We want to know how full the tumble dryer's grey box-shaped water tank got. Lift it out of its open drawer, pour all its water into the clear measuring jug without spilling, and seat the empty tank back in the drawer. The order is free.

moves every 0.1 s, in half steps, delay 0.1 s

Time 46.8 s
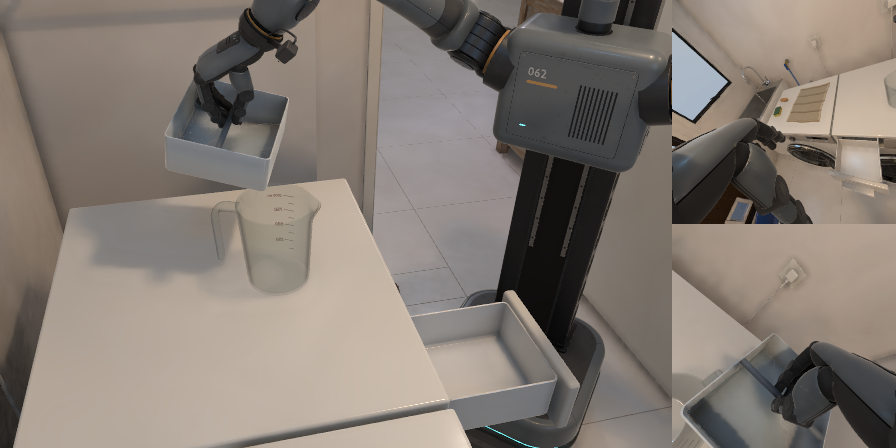C534 R458598468498598520400499497004t517533623i524554624m506552624r487548620e514558544 L605550427500600500553500585096t517513622i529394623m506393625r482393621e691553456

hold
hold
hold
hold
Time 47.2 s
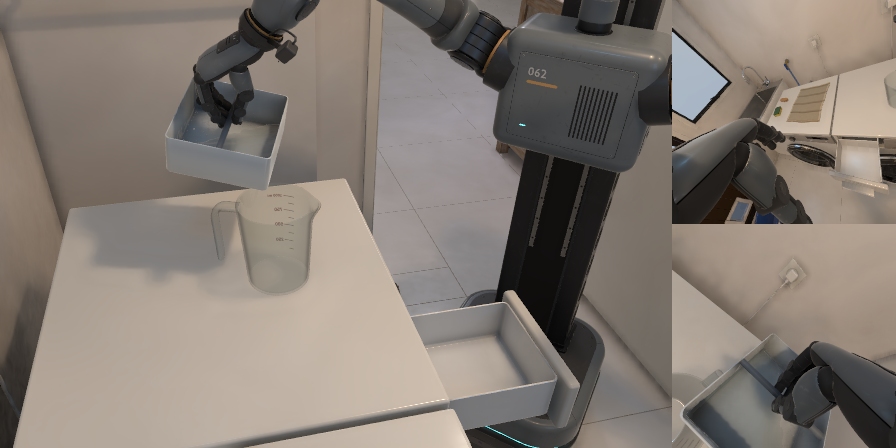C534 R458598468498598520400499497004t517533623i524554624m506552624r487549620e514558544 L605550427500600500553500585096t517513622i529394623m506393625r482393621e691553456

hold
hold
hold
hold
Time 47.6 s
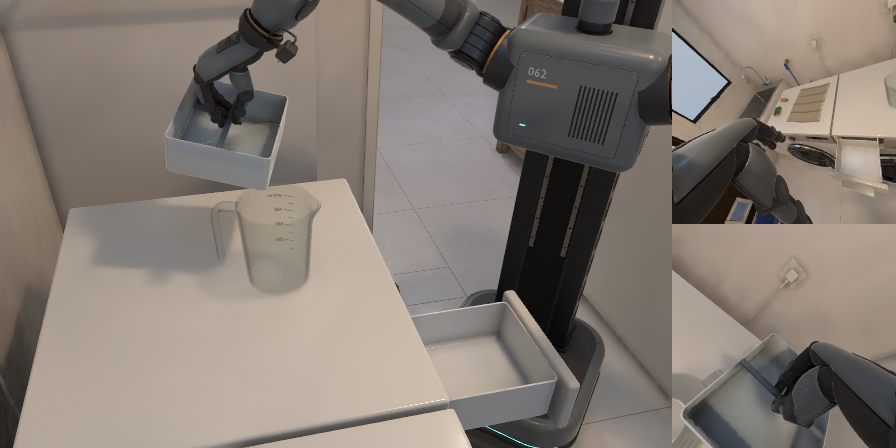C534 R458598468498598520400499497004t517533623i524554624m506552624r487549620e514558544 L605550427500600500553500585096t517513622i529394623m506393625r482393621e691553456

hold
R502494499501498502500
R502492499502498504500
R503490496505498504500
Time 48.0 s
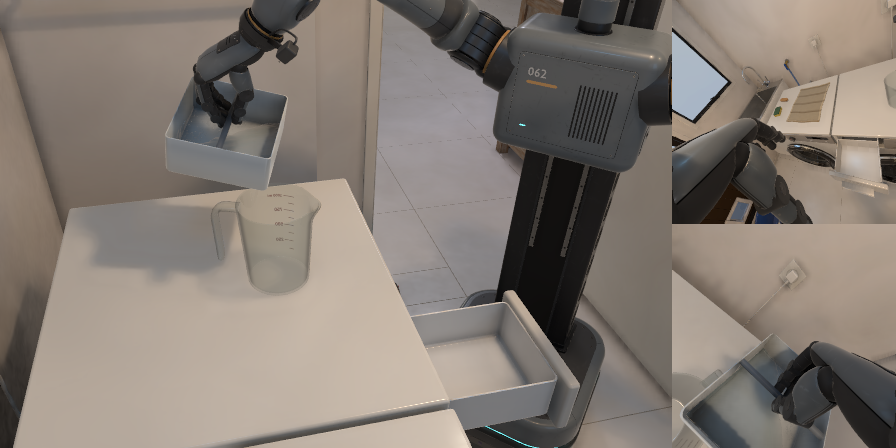C534 R458598468497598521400498496004t517533623i524554624m506552624r487549620e514558544 L605550427500600500553500585096t517513622i529394623m506393625r482393621e691553456

R503488496506496506500
R502486495506494508500
R503486494507496510500
R504488495509496509500
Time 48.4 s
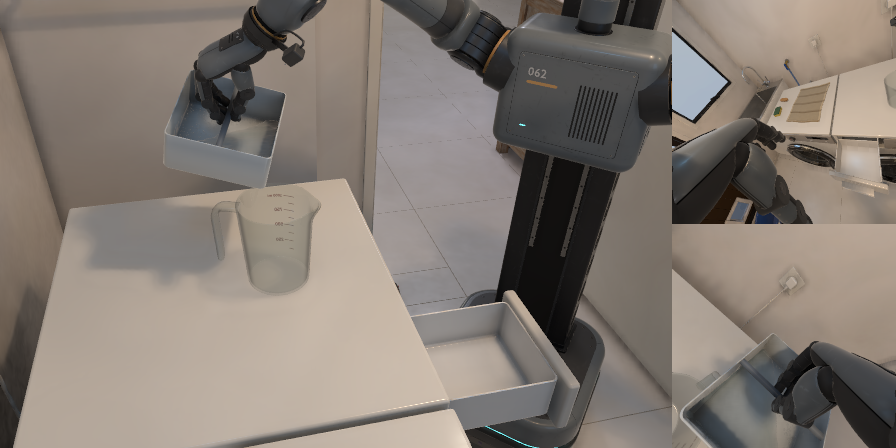C534 R458596467492596525400493493004t517533623i524554624m506552624r487549620e515557543 L605550427500600500553500585096t517513622i529394623m506393625r482393621e691553456

R506488494510498511500
R508490494510498511500
R508490494510500511500
R506492494510500511500
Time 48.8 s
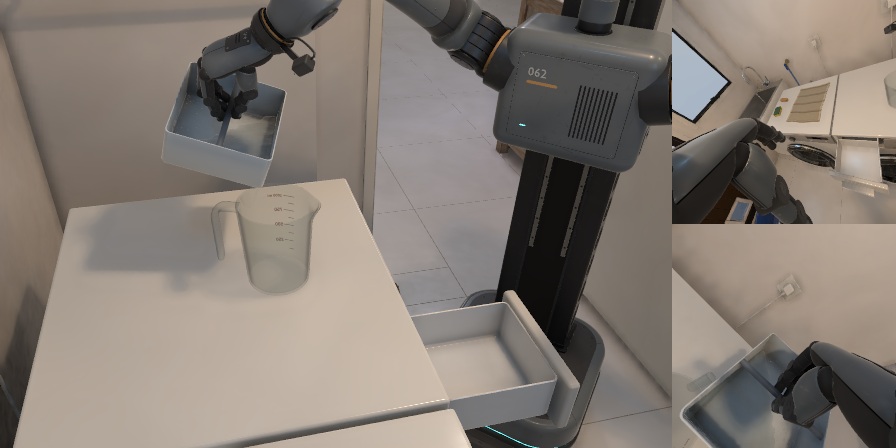C534 R459595466484593532401486491004t517533623i524554624m506552624r487549620e517556540 L605550427500600500553500585096t517513622i529394623m506393625r482393621e691553456

R508492494511500512500
R508492494510500511500
R510490493510500511500
R510490493512500510500
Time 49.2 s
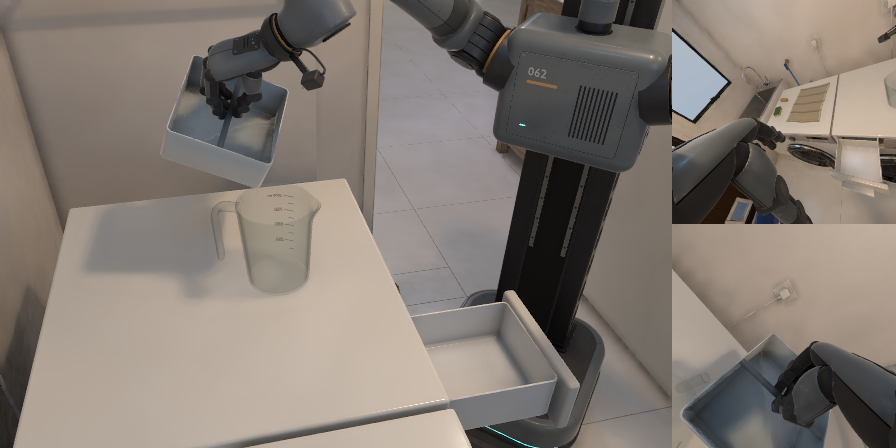C534 R460593464476588540403478489004t517533623i524554624m506552624r487549620e520555535 L605550427500600500553500585096t517513622i529394623m506393625r482393621e691553456

R510490493513498511500
R510492493511498512500
R510492493510500511500
R509494495509500509500
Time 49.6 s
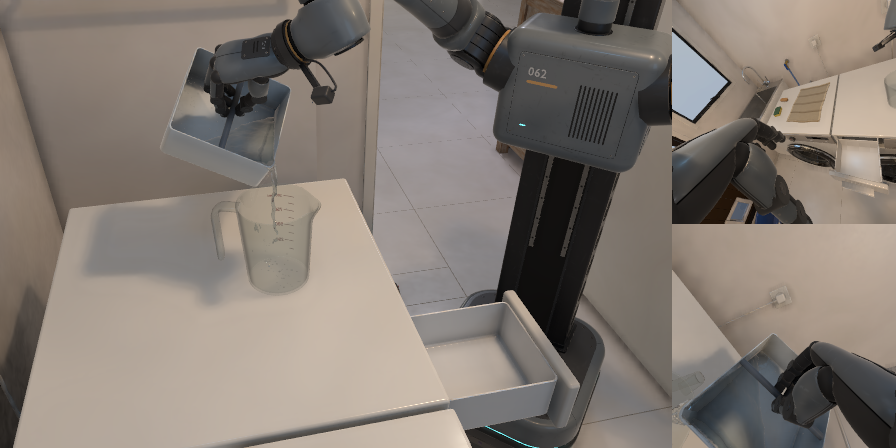C534 R462592463469583546405472486004t517533623i524554624m506552624r487549620e522555532 L605550427500600500553500585096t517513622i529394623m506393625r482393621e691553456

R507496496506498508500
R505496497504498507500
R504494498503500505500
R505494497505500504500
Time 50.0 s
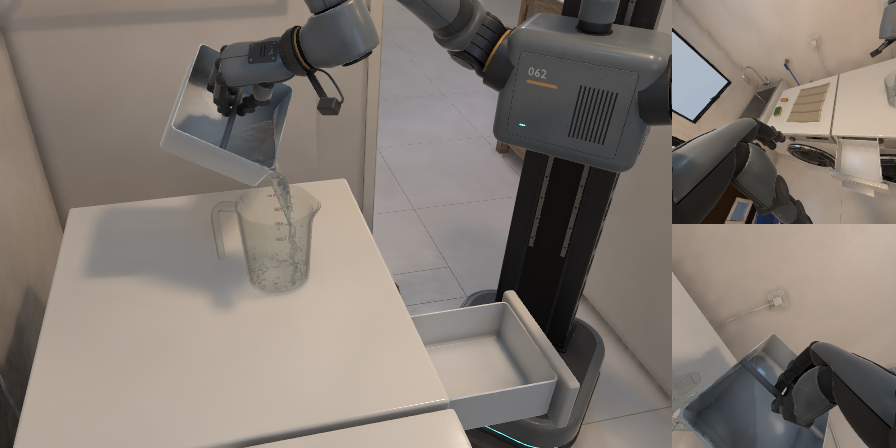C534 R462592462464579550407467484004t517533623i524554624m506552624r487549620e524554530 L605550427500600500553500585096t517513622i529394623m506393625r482393621e691553456

R505496497505498504500
R505496497505498504500
R504496498503500505500
R504496498503500505500
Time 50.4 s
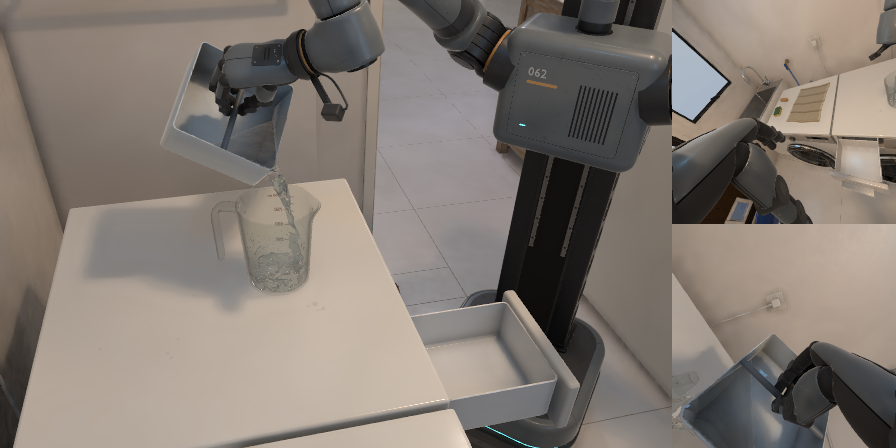C534 R463591461461576552408465483004t517533623i524554624m506552624r487549620e525554528 L605550427500600500553500585096t517513622i529394623m506393625r482393621e691553456

R505496497505500504500
R505496497505498504500
R505496497506498506500
R505496497
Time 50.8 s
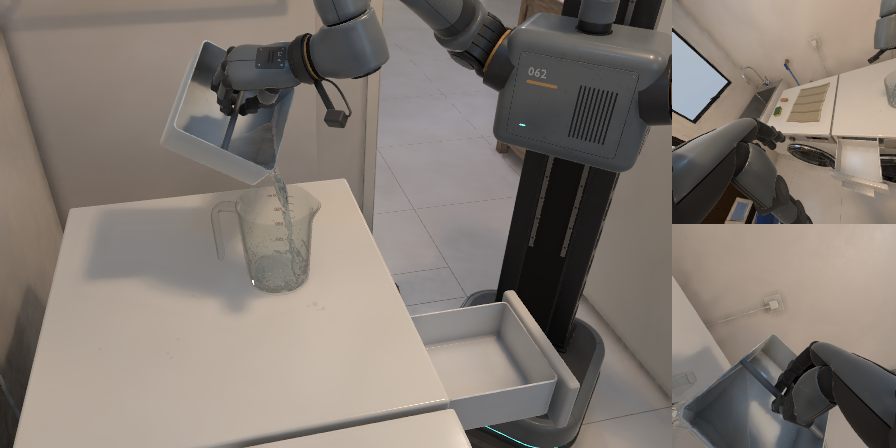C534 R464591461458572554410462480004t517533623i524554624m506552624r487549620e526554527 L605550427499600500553500585096t517513622i529394623m506393625r482393621e691553456

R505498497503500505500
R505498497503500505500
R505498497505500504500
R504496498506498506500
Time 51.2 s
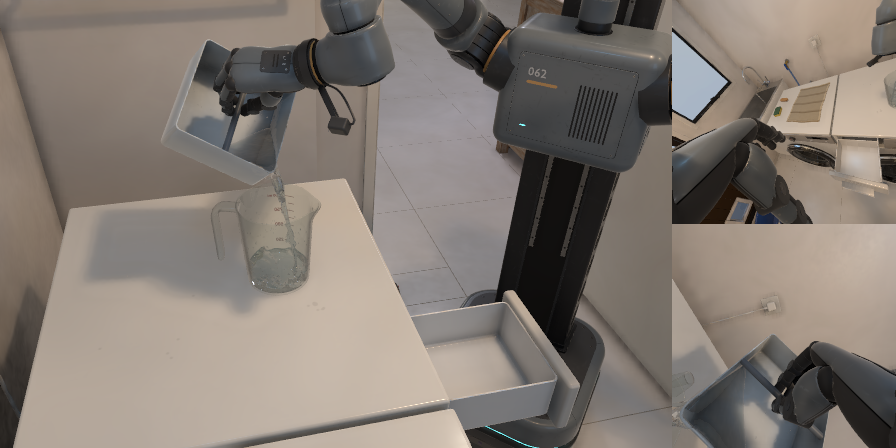C534 R464591460455570556411459479004t517533623i524554624m506552624r487549620e527554526 L605550427499600500553500585096t517513622i529394623m506393625r482393621e691553456

R504496498506498506500
R505496497506500506500
R506498494506500506500
R506500494506498506500
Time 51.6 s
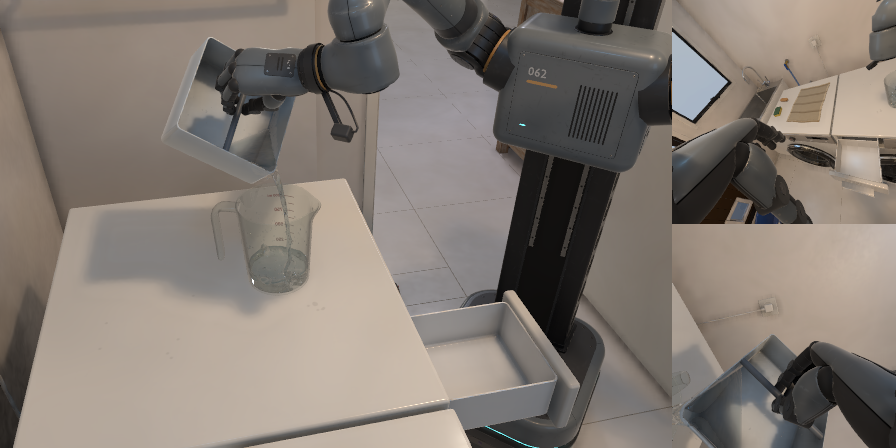C534 R465590459452566558413457477004t517533623i524554624m506552624r487549620e528554525 L605550427499600500553501585096t517513622i529394623m506393625r482393621e691553456

R506498494506498506500
R507496496506498508500i498479489m500494497r500495498
R507498496506498508500
R507500496506498508500
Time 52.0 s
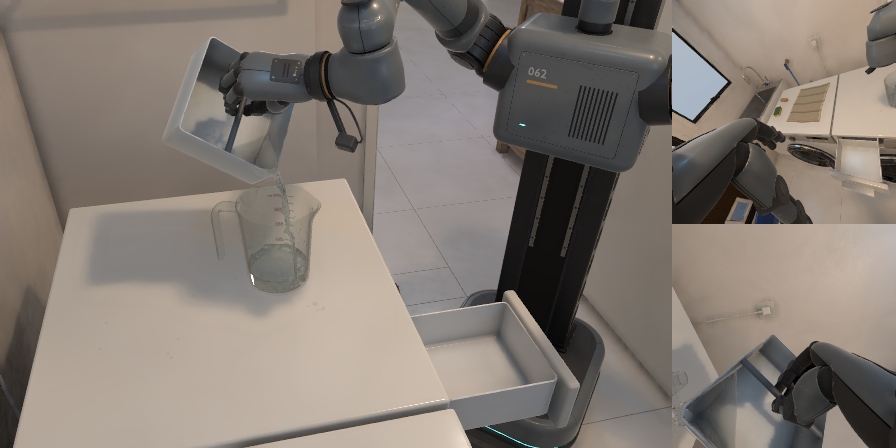C534 R466590458448560560416453474004t517533623i524554624m506553624r487550621e529554523 L605550427499600500553501585096t517513622i529394623m506393625r482393621e691553456

R506500494506498508500
R506498494507498510500m500493497r501493496
R508498494507498510500
R508498494507500510500
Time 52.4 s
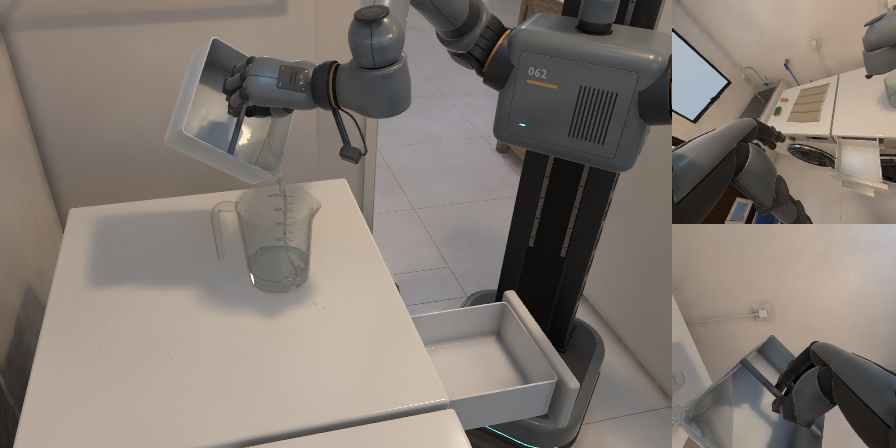C534 R467590457443553563420449470004t516533623i524554624m506553625r487550621e531555521 L605550427499600500553501585096t517513622i529394623m506393625r482393621e691553456

R508500494509500509500
Rm500492496r500495497
hold
hold
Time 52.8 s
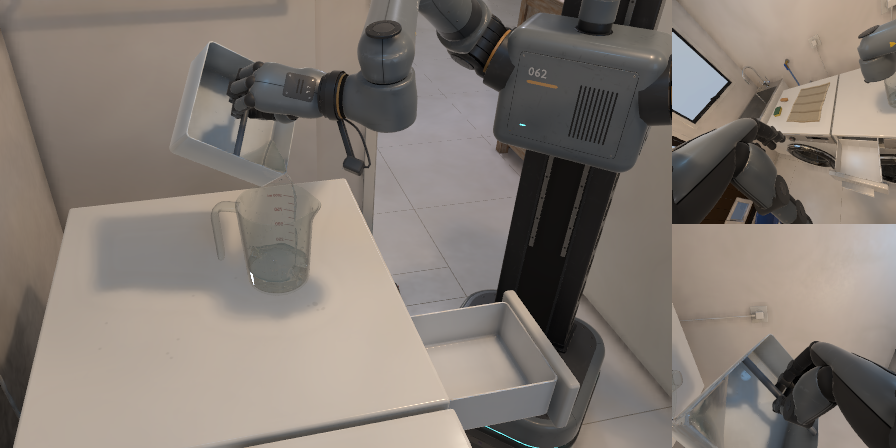C534 R468590456441548565422447467004t516534623i524554624m506554625r487549620e532555519 L605550427499600500553500585096t517513622i529394623m506393625r482393621e691553456

Rm500491495r500497498
hold
hold
R505500497506500506500
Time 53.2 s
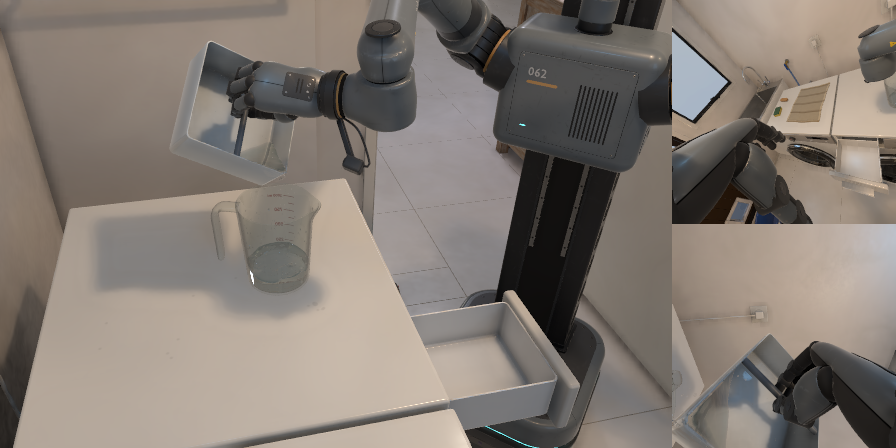C534 R468590456441548565421447467004t515534623i524554624m506554626r487550620e532555519 L605550427499600500553501585096t517513622i529394623m506393625r482393621e691553456

R508500494511502512500
R511502487516504517500
R511504487517506520500t506536482m500490494r500497499
R510506485519508524500
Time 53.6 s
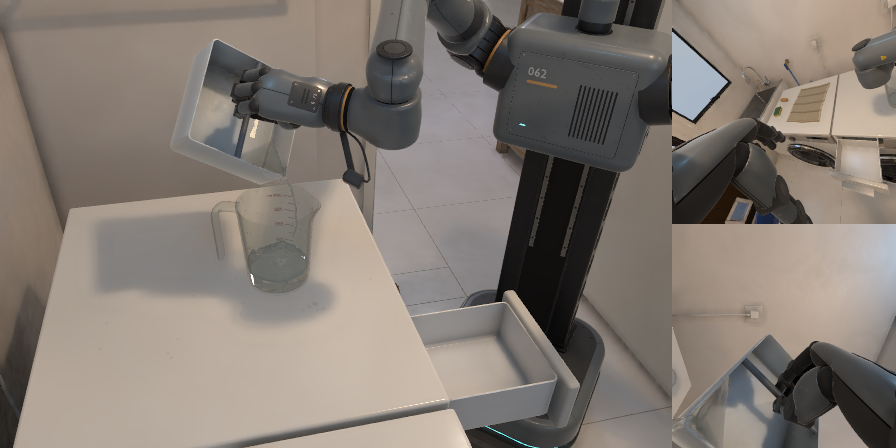C534 R470591454438534570427442464004t515534623i524554624m506554626r487550620e536559513 L605550427499600500553501585096t517513622i529394623m506393625r482393621e691553456

R511506487520508525500
R513506486520506525500
R513506486519504524500e514536470
R515506485517502520500e508532477
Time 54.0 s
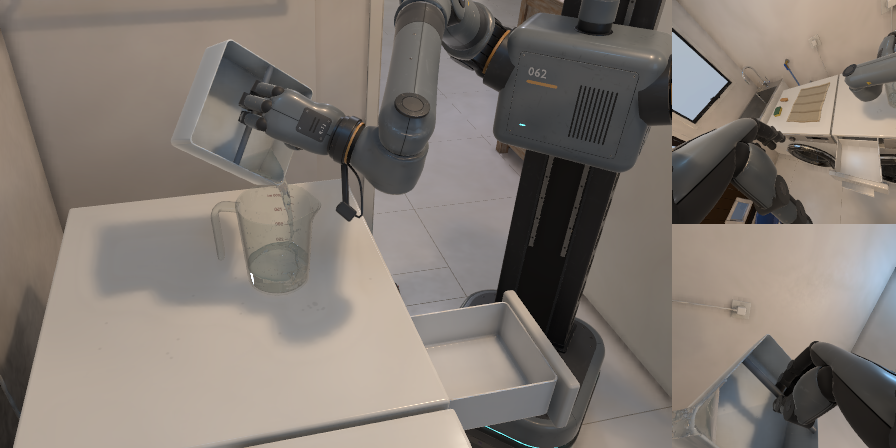C534 R472592451437513577436435458003t515534623i524554624m506554625r487551620e540566505 L605550427499600500553501585096t517513622i529394623m506393625r482393621e691553456

R513508486516502517500
R513506486515500515500m500488494
R513508486515500512500
R513508486513500511500
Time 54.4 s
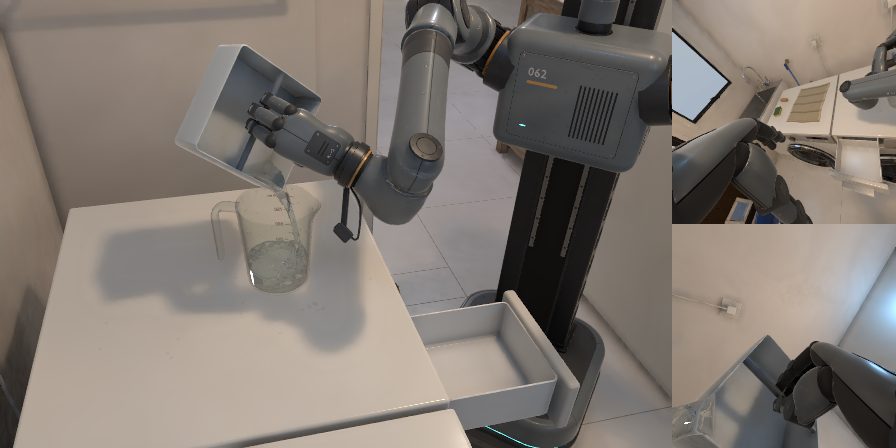C534 R475593448437497578443434451003t515534623i524554624m506554626r487551620e542572501 L605550427499600500553501585096t517513622i529394623m506393625r482393621e691553456

R513508486513500511500
R513508486514498513500
R513508486514498513500
R512510489513500511500
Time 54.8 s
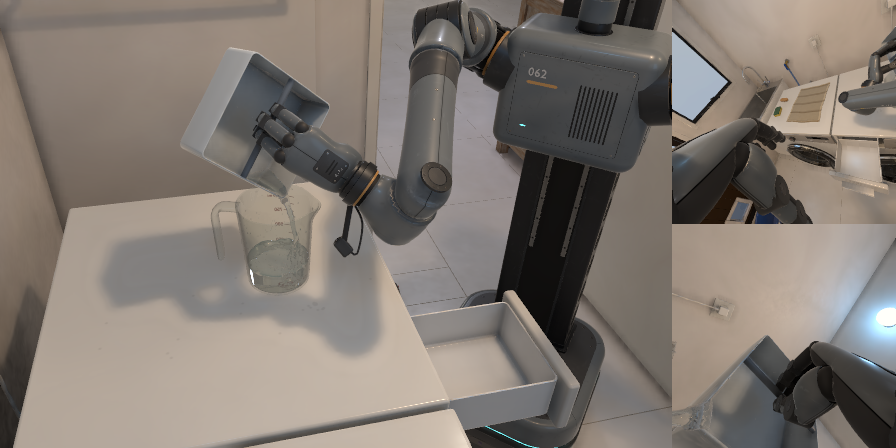C534 R478595445437484576449434444003t515534623i524554624m506555626r487551620e545576498 L605550427499600500553501585096t517513622i529394623m506393625r482393621e691553456

R512510489513500511500
R511506490513500511500t507535483m500487492
R511504487513500511500
R511502487514500513500
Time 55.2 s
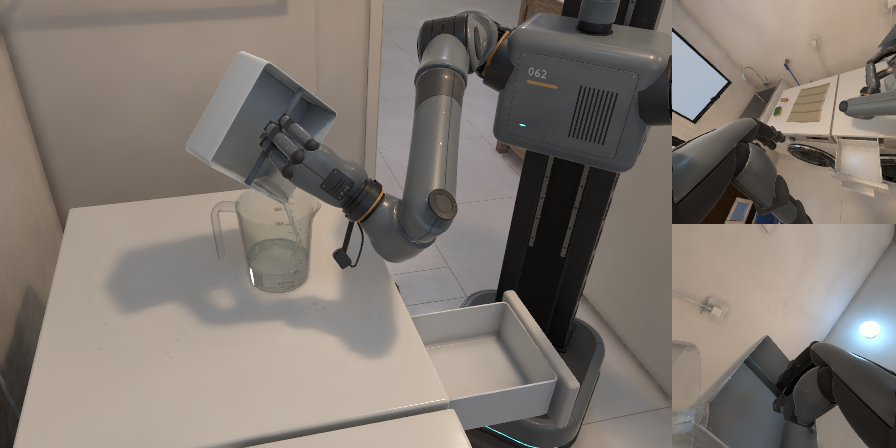C534 R480596442439473575454435439003t516534623i524554624m506554626r487550620e546580496 L605550427499600500553501585096t517513622i529394623m506393625r482393621e691553456

R512502489513500511500
R509502491512500510500
R508502494508500507500
R506502494506500506500
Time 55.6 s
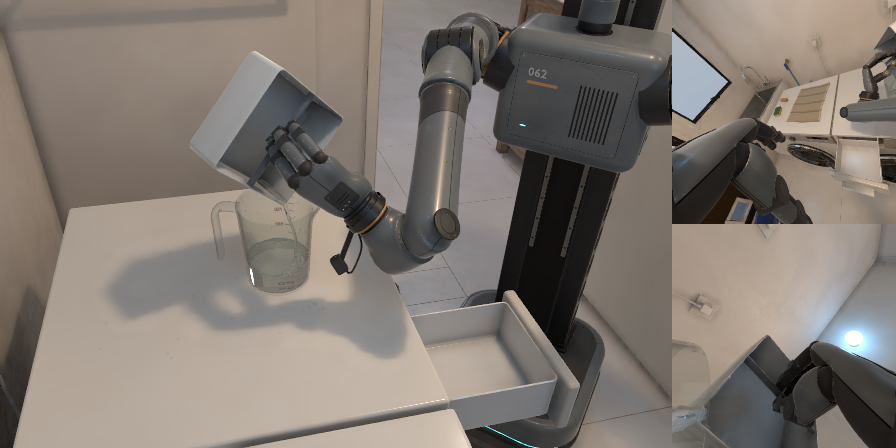C534 R483596440441462572459438434003t516534623i524554624m506554625r487550620e548584495 L605550427499600500553501585096t517513622i529394623m506393625r482393621e691553456

R503498496505500504500
R502500499505500504500
R502500499
hold
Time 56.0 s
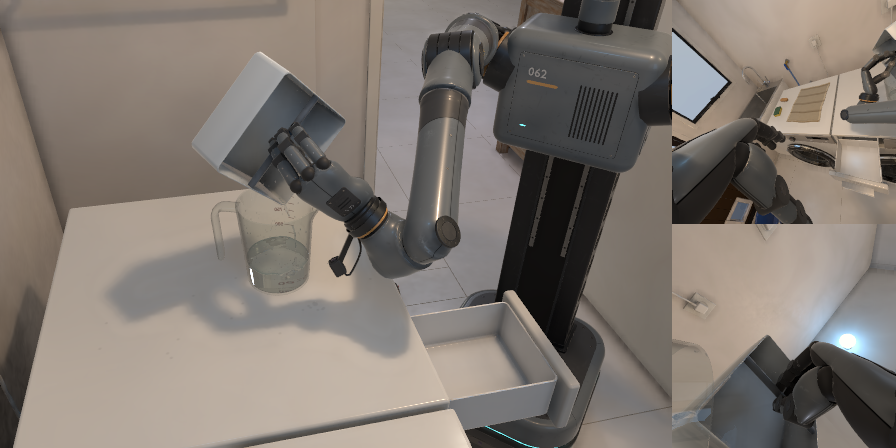C534 R484597439443458570461438432003t516534623i524554624m506554625r487550620e548585494 L605550427499600500553501585096t517513622i529394623m506393625r482393621e691553456

hold
hold
hold
hold
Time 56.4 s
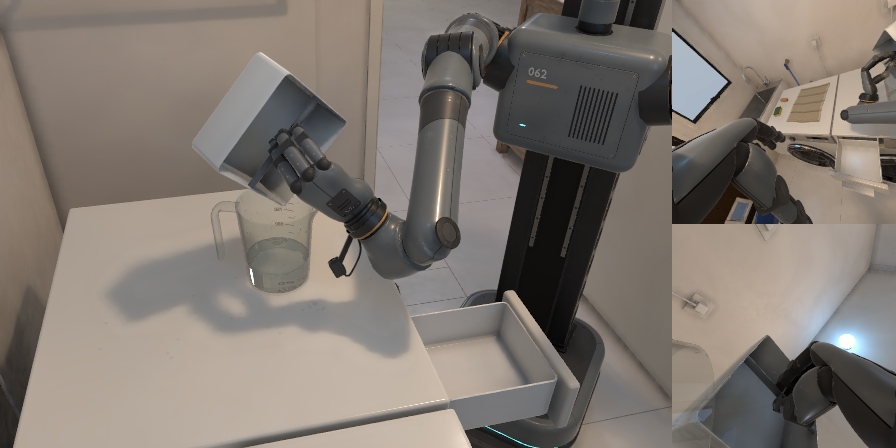C534 R484597439443458570461438432003t516534623i524554624m506554625r487550620e548585494 L605550427499600500553501585096t517513622i529394623m506393625r482393621e691553456

R495496507494500494500
R488492515487498489500
R481484524480498483500
R476480531473498478500
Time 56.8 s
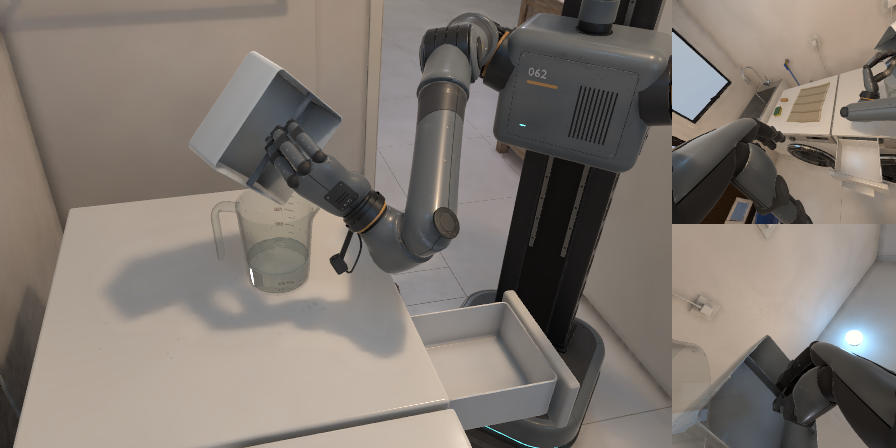C534 R481595441439469573457436437003t516534623i524554624m506554625r487550620e546581496 L605550427499600500553500585096t517513622i529394623m506393625r482393621e691553456

R471472536469496476500t508535483m500486492r500498499
R471468536469496476500
R471468536471498475500
R477474533471498475500
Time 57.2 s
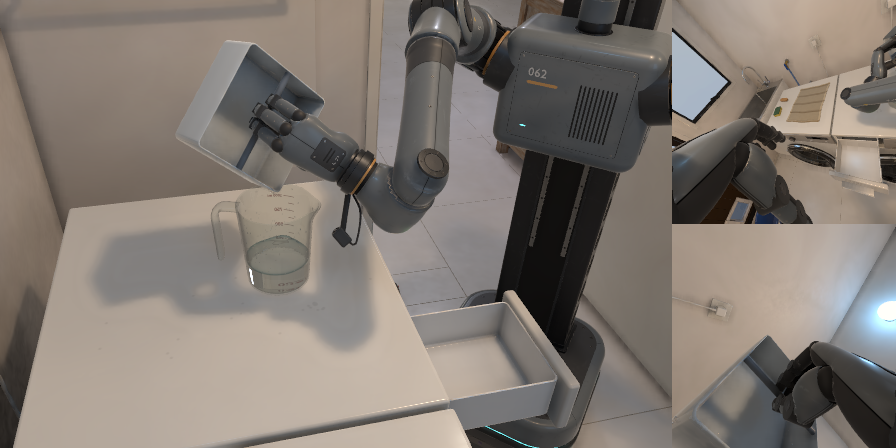C534 R475591448435494575447432449003t517534623i524554624m506554625r487550620e542571501 L605550427499600500553501585096t517513622i529394623m506393625r482393621e691553456

R495480521471496475500
R516484505473496474500
R538488491474494473500
R555492480475494470500e499478519
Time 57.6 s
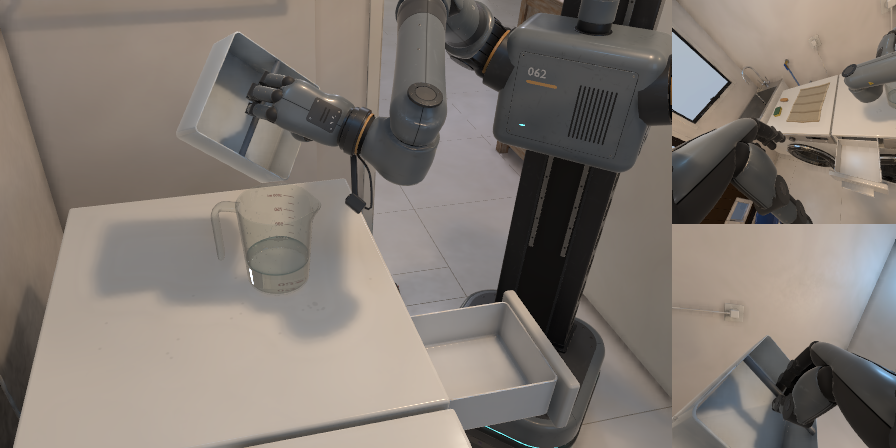C534 R477588451434526571434435463003t517534623i524554624m506554625r487550620e539560510 L605550427499600500553500585096t517513622i529394623m506393625r482393621e691553456

R566498474477492469500m500486491r500499500
R567502473475492470500
R571506472476494472500
R573508471476494472500
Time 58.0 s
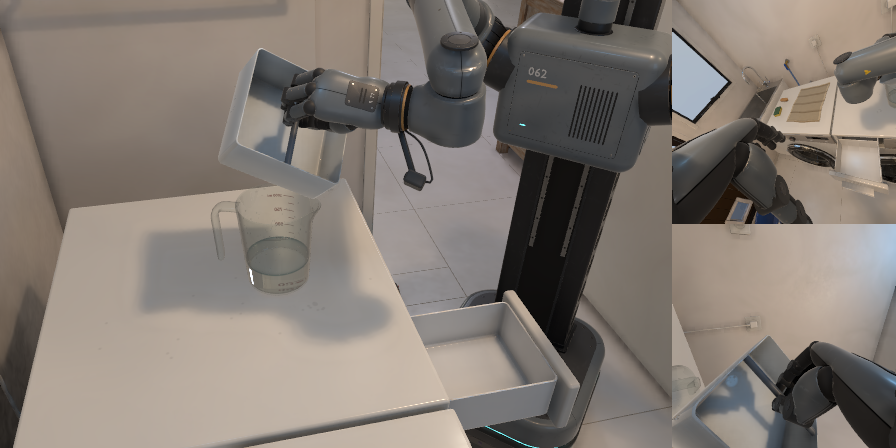C534 R491590444440553560422445470003t517534623i524554624m506554625r487549620e540557511 L605550427499600500553501585096t517513622i529394623m506393625r482393621e691553456

R576514469478492471500
R580518467477492469500
R584526467475494470500e517498493
R588532465476494472500e522498491
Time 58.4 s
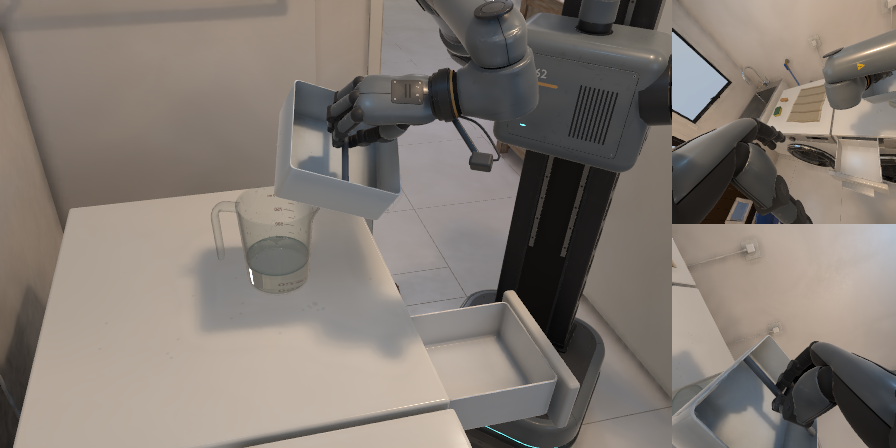C534 R509595437451574545413459474003t517534623i524554624m506554625r487549620e542557510 L605550427499600500553501585096t517513622i529394623m506393625r482393621e691553456

R591534463477492474500
R592538460479492473500
R592542460480494475500
R590542461482496478500
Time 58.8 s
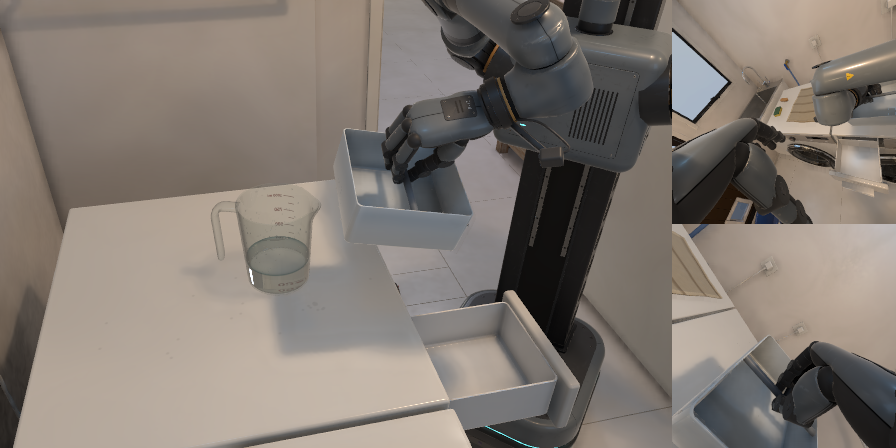C534 R529604428465589530407472475003t517534623i524554624m506553625r487549620e546559507 L605550427499600500553501585096t517513622i529394623m506393625r482393621e691553456

R590546464485496481500
R584556467487496484500
R574570468489496488500t506535483r500501501
R560586473492496489500
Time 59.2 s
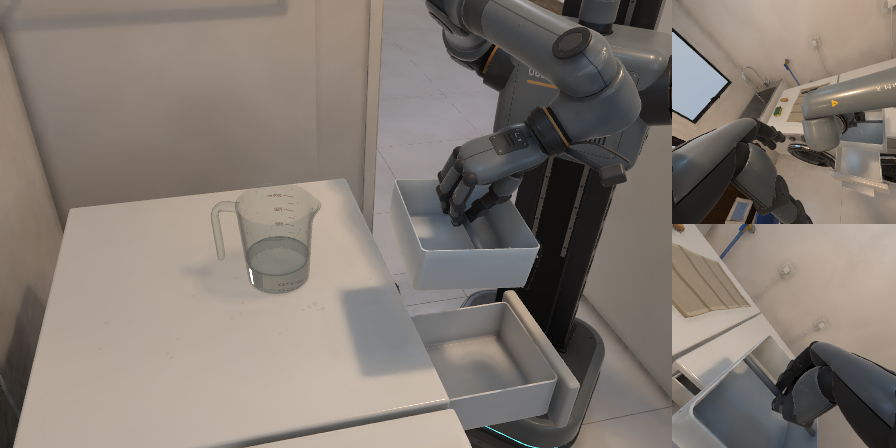C534 R546614421475595521405480475003t517534623i524554624m506553625r487549620e550563502 L605550427499600500553501585096t517513622i529394623m506393625r482393621e691553456

R546598480494498492500
R532604488494498494500
R520604491
R512598493
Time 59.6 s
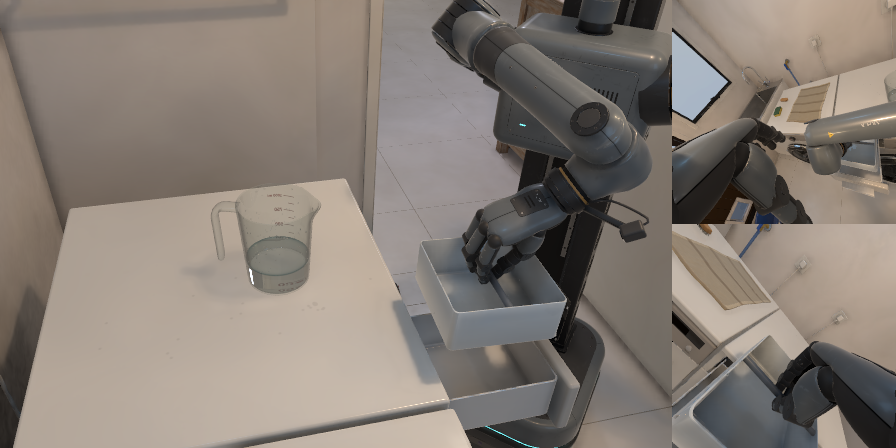C534 R555636416480597516405484474003t517534623i524554624m506554625r487549620e553572497 L605550427499600500553501585096t517513622i529394623m506393625r482393621e691553456

R507576496
R502552499
R498524501
hold
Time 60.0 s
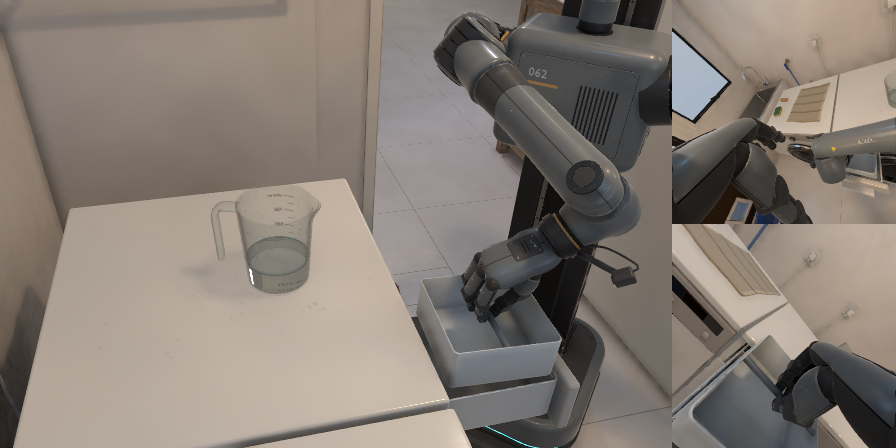C534 R556652416480597516405485474003t517534623i524554624m506554625r487550620e554582493 L605550427499600500553501585096t517513622i529394623m506393625r482393621e691553456

hold
hold
R501502502501498497500
R499508503502494495500
